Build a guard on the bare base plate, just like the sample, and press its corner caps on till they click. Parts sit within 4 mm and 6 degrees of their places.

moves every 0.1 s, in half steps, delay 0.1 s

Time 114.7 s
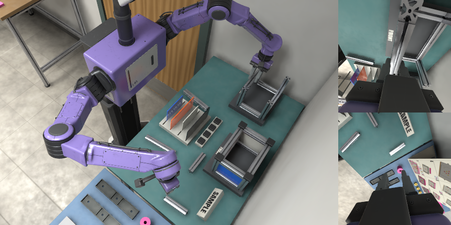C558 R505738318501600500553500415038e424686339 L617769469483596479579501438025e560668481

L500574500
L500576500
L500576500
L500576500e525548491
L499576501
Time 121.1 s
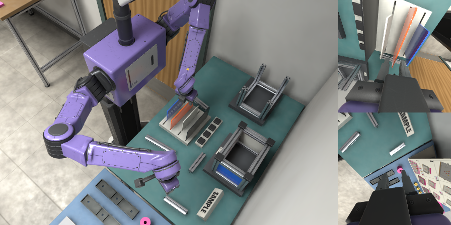C558 R505738318500600500553500415038e424686339 L530771435515597520420500560030e538652475

L497500500499504501500
hold
L500500500
hold
L500504500
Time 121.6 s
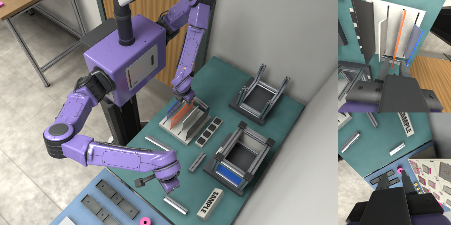C558 R505738318500600500553500415038e424686339 L529770435515597519422500563030e538652475

L499518501
L497534503
L496548501
L496554501
L497552500
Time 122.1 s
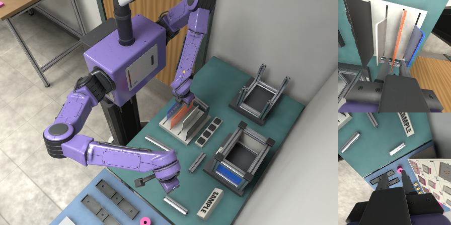C558 R505738318500600500553500415038e424686339 L529777435515597519422500563030e537655470

L499542501
L501526501
L501512501
L500504500
hold
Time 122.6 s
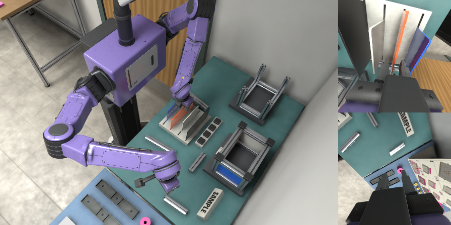C558 R505738318500600500553500415038e424686339 L529783435515597519422500563030e537657465

hold
L500500500500500500470
hold
hold
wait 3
L500478500
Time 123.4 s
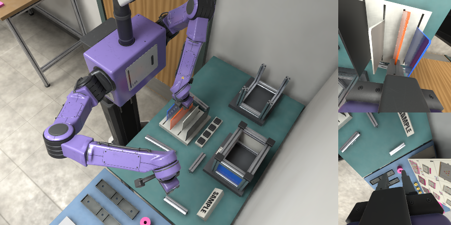C558 R505738318500600500553500415038e424686339 L529783435515597519422500563003e537658465

L500454500
L500428500
L500412500e507466571
L500390503e504462588
L500370500e500462600
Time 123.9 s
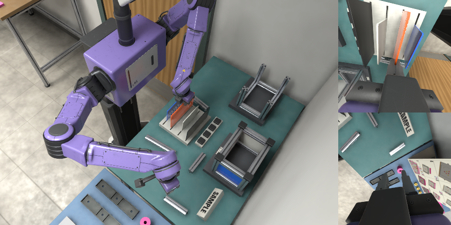C558 R505738318500600500553500415038e424686339 L529769435515597518422500563003e537651477

L501354501e502468607
L504348504e526488609
L521348510e557514608
L546358519e574536605
L581384534503498500500e576548602
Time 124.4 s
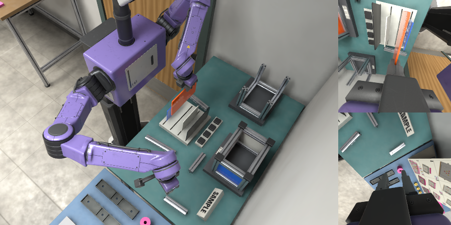C558 R505738318501600500553500415038e424686339 L531738436515597518423500563003e544650500

L611414546e571558599
L632450556501498499500e559560597
L641476562e548562591
L645492563e538562584
L647498564e532562576
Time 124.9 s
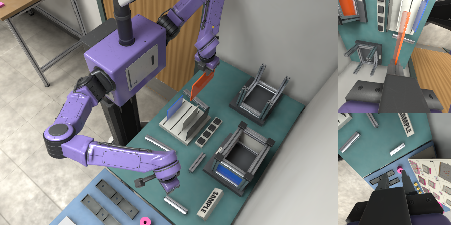C558 R505738318501600500553500415038e424686339 L557727447515597518422500563003e556662520

L647500564501498499500e528562566
L647500564e523560556
L647502564e521558548
L647502564e519556538
L647502564
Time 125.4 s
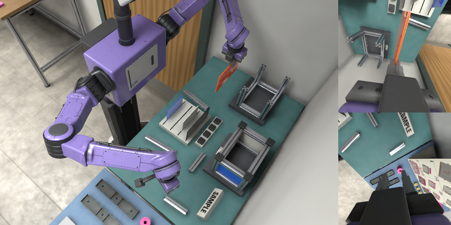C558 R505738318501600500553500415038e424686339 L587727460515597518422500562003e561675532

L648502566
L647508564
L641516562
L621534553
L594550541
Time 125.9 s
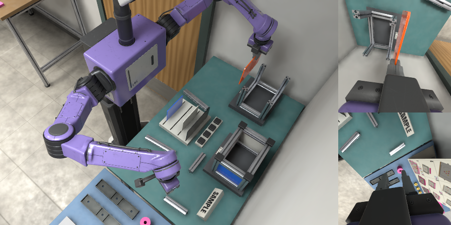C558 R505738318501600500553500415038e424686339 L616729473514597519421500562003e564682534

L557556525
L528552514
L509536506
hold
hold
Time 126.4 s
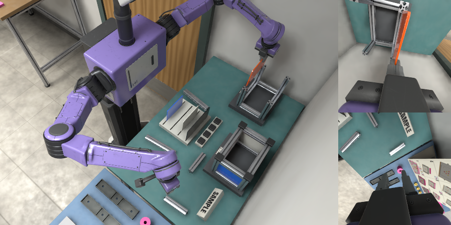C558 R505738318500600500553500415038e424686339 L623738476515597519422500562003e566686535

hold
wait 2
L500502497500498500500
L500504497
L500506497
L500508497
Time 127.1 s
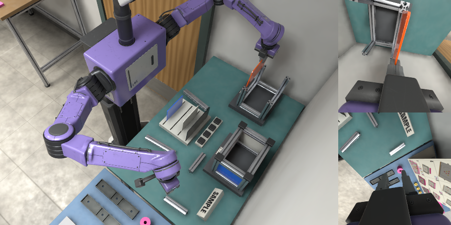C558 R505738318500600500553500415038e424686339 L623739476515597519421500561003e566686534

L501510499
L500512500
L500512500
L500498500
hold
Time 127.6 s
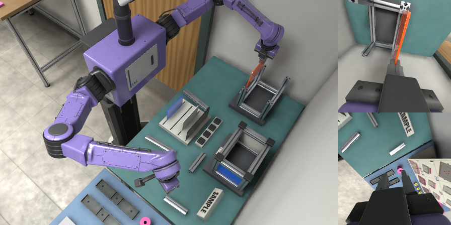C558 R505738318501600500553500415038e424686339 L623740476514597518421501561003e567687534

hold
hold
L499500501500500500500
hold
hold
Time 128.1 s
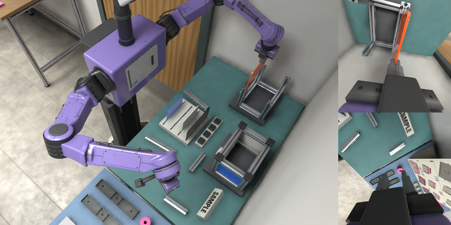C558 R505738318500600500553500415038e424686339 L623740476515597519421500561003e567687534

hold
L499500501
hold
L497500503
L499500501
L500500500
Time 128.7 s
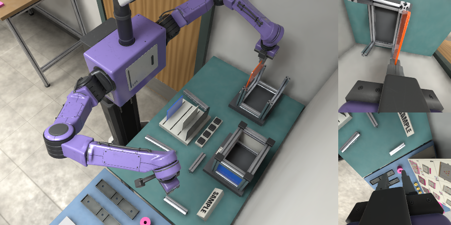C558 R505738318500600500553500415038e424686339 L623740476515597519421500561003e566687535

L503500497
L504500496
hold
hold
hold
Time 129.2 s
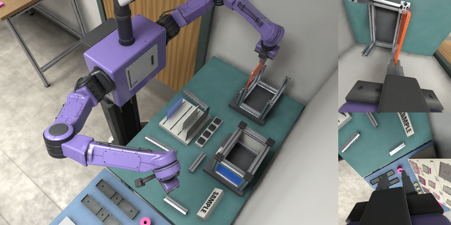C558 R505738318500600500553500415038e424686339 L623741476515597519421500561003e567686534

L499500501
L497502503
L497506503
L499510501
L500514500
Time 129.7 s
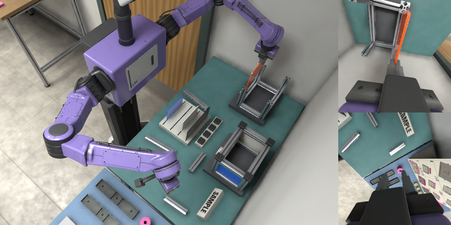C558 R505738318500600500553500415038e424686339 L623741476515597519421500561003e567687534

L500512500
hold
hold
hold
L499520499
L499542499
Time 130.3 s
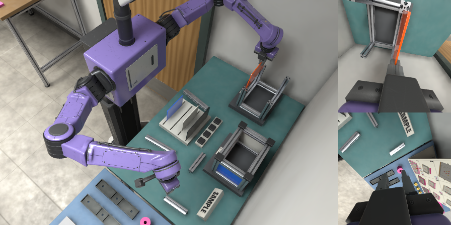C558 R505738318500600500553500415038e424686339 L623743476515597519421500561003e567688534

L500566500
L500576500
L500582500
L499584501
L499584501e511526494
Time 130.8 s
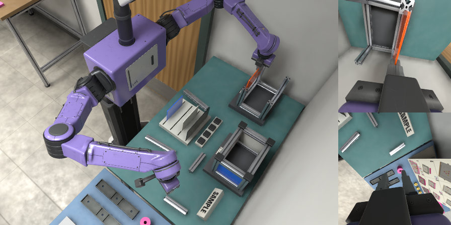C558 R505738318500600500553500415038e424686339 L623757476515597519421500561003e569692534

L499580501e511528494
L500570500e510524493
L500556500e508516491
L500534500e504510496
hold
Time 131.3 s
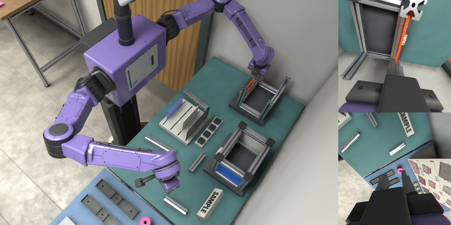C558 R505738318500600500553500415038e424686339 L623772476515597519421500561003e570696532

hold
hold
hold
L500502500500500500514
hold
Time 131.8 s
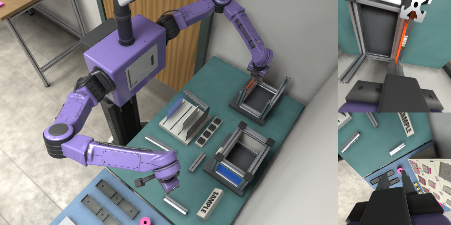C558 R505738318500600500553500415038e424686339 L623773476515597519421500561005e570696532

hold
hold
L500496500
L500478500
L499456499500500500513
L496432499
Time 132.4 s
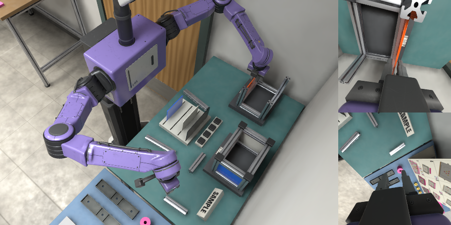C558 R505738318500600500553500415038e424686339 L623772476515597519421500562017e570695533

L487420493
L454428475499500501500
L419446452e492476503
L386470434497500506500e497478492
L369488423494500506500
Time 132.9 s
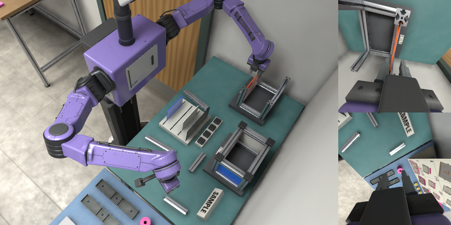C558 R505738318500600500553500415038e424686339 L615758471515597518421501562030e568690534

L362502419492500509500
L360508417492500509500
L359510416490500510500e506470456
L357510417490500510500e509472448
L356512416489502511500
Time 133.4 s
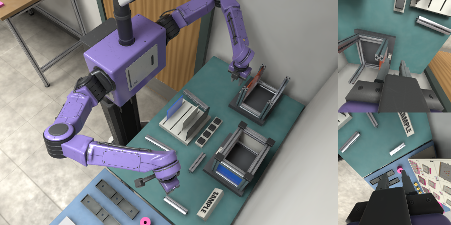C558 R505738318500600500553500415038e424686339 L587758454510599513421500562030e569684527

L357510417489502511500
L357510417489502511500
L357510417487500510500e502472412
L356514416487500510500e500476402
L360520417489500509500e497482394
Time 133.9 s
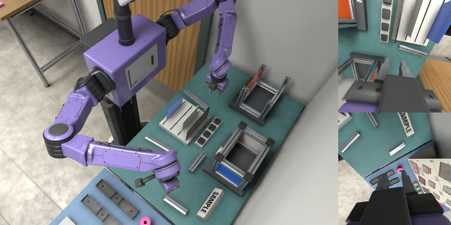C558 R505738318500600500553500415038e424686339 L558760437504600505422500562030e570677510

L374530426492500509500e494488394
L393542438493502507500e493500401
L427550460e497512425
L460550478
L486536492
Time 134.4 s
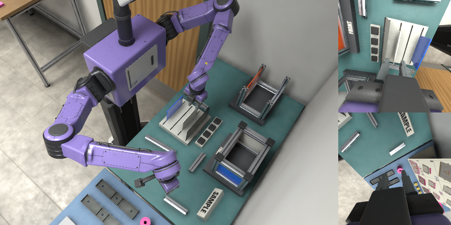C558 R505738318500600500553500415038e424686339 L536768424501600501422500563030e568676491

L496520499
hold
hold
hold
hold
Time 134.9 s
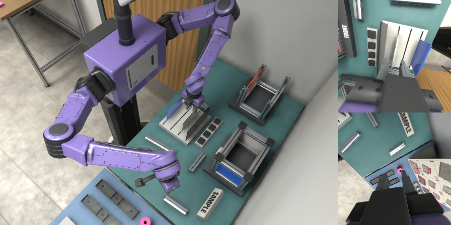C558 R505738318500600500553500415038e424686339 L535771423500600500422500563030e569678490

L500516500
L499534501
L497550500
L497556500
L499554499e510530479
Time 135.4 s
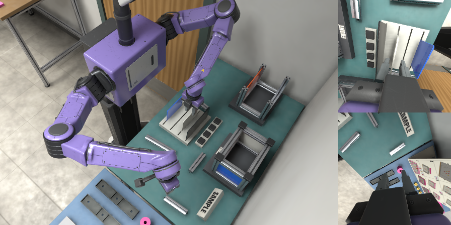C558 R505738318500600500553500415038e424686339 L535777423500600500422500563030e569680487

L500546500
L499528501
L500514503
hold
hold
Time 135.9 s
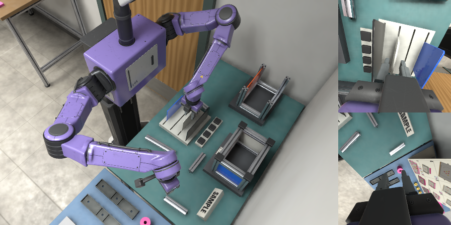C558 R505738318500600500553500415038e424686339 L535784423500600500422500563030e571684484

hold
L500500500499500499470
hold
hold
hold
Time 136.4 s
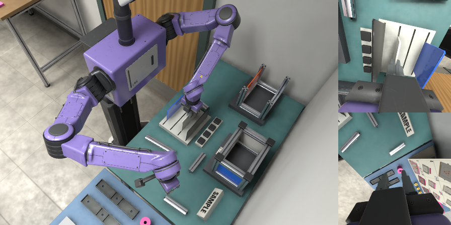C558 R505738318500600500553500415038e424686339 L535784423500600500422500563003e571684484

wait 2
L500478500
L500456500
L500430500
L500412500500498500500e489462537
L500390500501494501500e485454544
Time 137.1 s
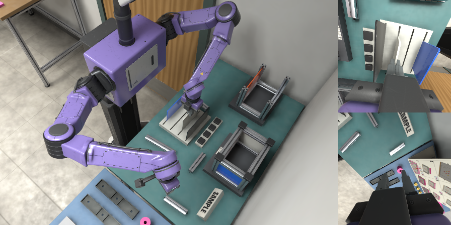C558 R505738318500600500553500415038e424686339 L535777423500600499422501563003e569678488

L500370500501490501500e478448551
L501356501501484501500e468438553
L503348503500478500500e464438554
L519348510500468500500e463444561
L541356521500462500500e466454570
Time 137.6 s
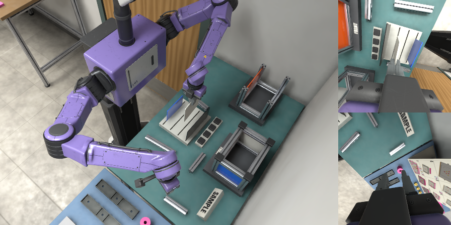C558 R505738318500600500553500415038e424686339 L535752423500600499417500556003e565669497

L573382537501454501500e476474582
L601412551501450501500e484494588
L624446562501448501500e496514588
L637472569503448500500e501524582
L641490570501446499500e505532575
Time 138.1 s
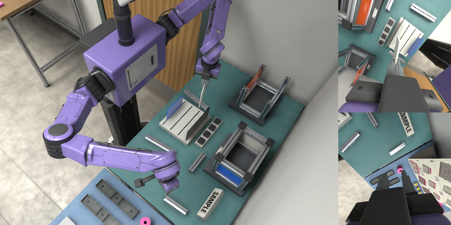C558 R505738318501600500553500415038e424686339 L550729431500600499404500528003e560665514

L643498571501446499500
L643500571501446499500
L643500571501446499500
L644502573501446499500e506528534
L644502573501446499500e507528524
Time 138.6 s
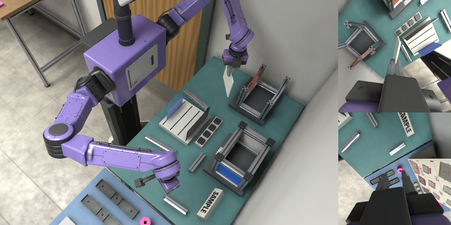C558 R505738318501600500553500415038e424686339 L582728447500600499401499487003e561672529

L644502573501446499500e509524514
L644502573501448499500e509516503
L644502573501446499500e513512493
L644502573501446499500e515510481
L643502571501446499500e519510469
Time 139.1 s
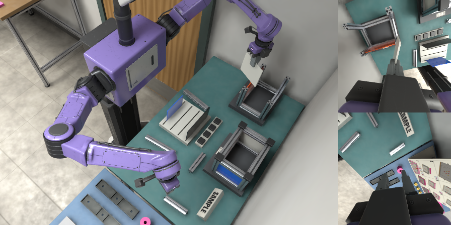C558 R505738318501600500553500415038e424686339 L611728461499600499413499451003e563676530

L643502571501448499500e523510456
L641508573501454499500e529516444
L637516569501460499500e534526433
L615534559501472496500
L590548545501482496500
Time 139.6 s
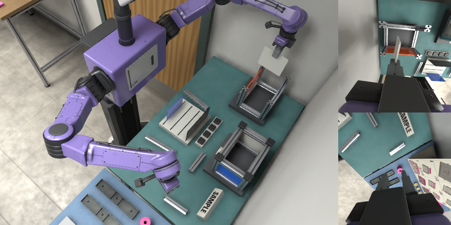C558 R505738318501600500553500415038e424686339 L640729476498600499434498425003e570680518

L556556529
L527552515
L510536507501498499500
hold
L500506500
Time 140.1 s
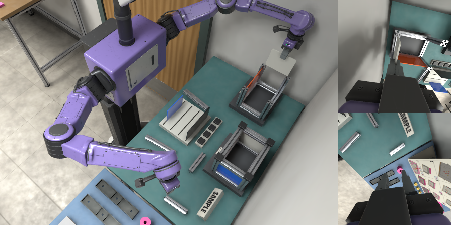C558 R505738318500600500553500415038e424686339 L649739481500600500438500421003e572685515

hold
hold
L499502501
L499504501
L500506500
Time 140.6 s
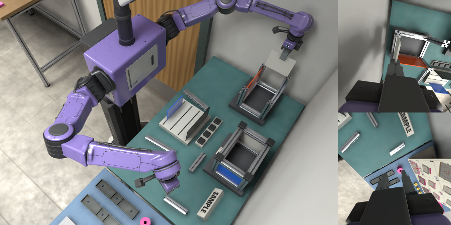C558 R505738318500600500553500415038e424686339 L649740481500600500438500421003e572685515

L500506500
L500506500
L500508500
L500512500
L500512500
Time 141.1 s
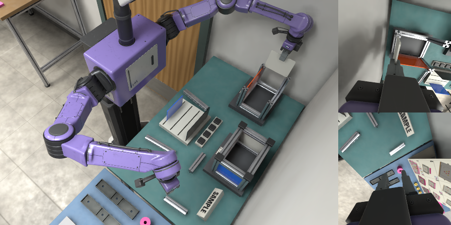C558 R505738318500600500553500415038e424686339 L649742481500600500438500421003e573685515

L500514500
L500512500
L500510500
hold
hold
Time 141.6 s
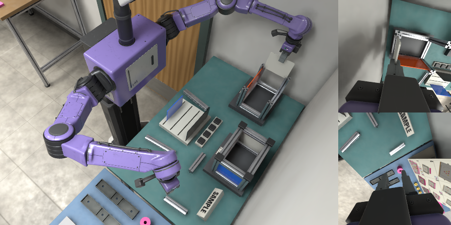C558 R505738318500600500553500415038e424686339 L649744481500600500438500421003e573686515

hold
L500520500
L500542500
L499566501
L500578500
L500582500
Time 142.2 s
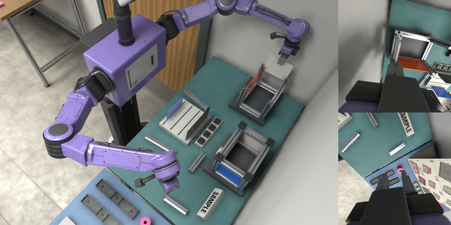C558 R505738318500600500553500415038e424686339 L649751481500600500438500421003e574689516

L499584501e510532504
L499584501e510534501
L499582501e510534498
L500570500e508528494
L500556500e507524496
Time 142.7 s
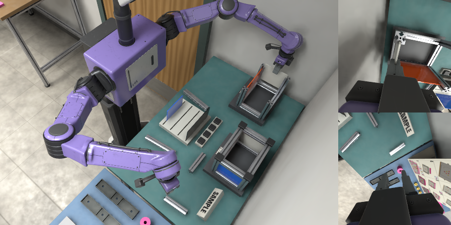C558 R505738318500600500553500415038e424686339 L649769481500600500438500421003e576695515

L500534500
hold
hold
hold
hold
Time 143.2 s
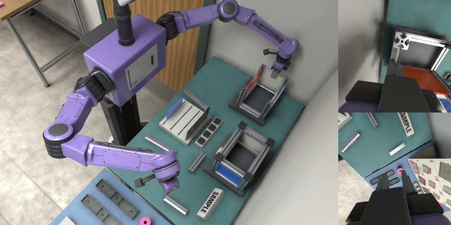C558 R505738318501600500553500415038e424686339 L649774481500600500438500421003e576697515

L501500501
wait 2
L500500500
hold
L500500500500500500514
hold
